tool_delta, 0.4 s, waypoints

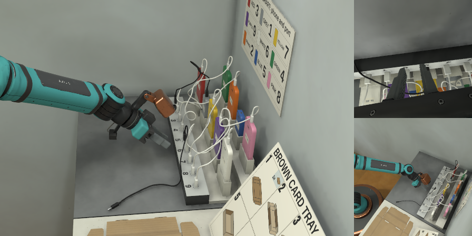R -7 915 1232, 74 67 12, -21 6 98, 28. Base. Camera 976, 2 56 83, 100 -3 0

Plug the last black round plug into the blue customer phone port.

R549431463492556475500 B500500500
